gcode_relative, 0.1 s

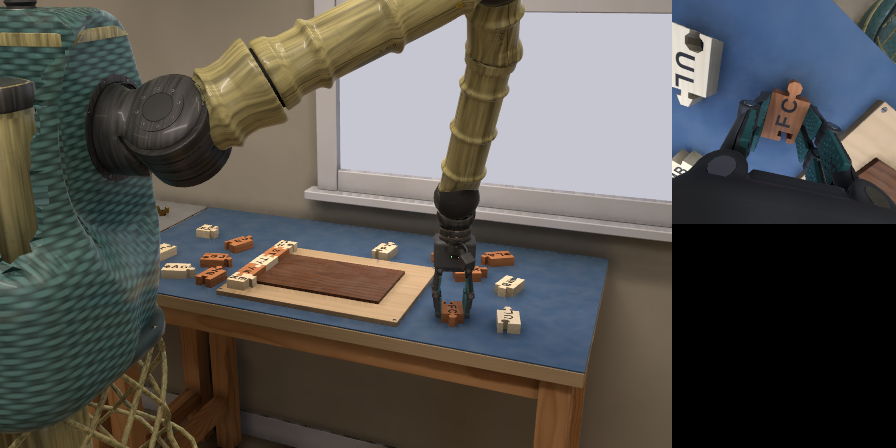R 532 -555 28, 0 0 -100, -21 98 0, 43. Base. Camera -841 -752 678, 90 29 -33, 30 -95 -1

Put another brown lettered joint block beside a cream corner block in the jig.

G91 G1 X1.3 Y2.5 Z9.7 A0.0 B0.0 C-0.8 S33.5
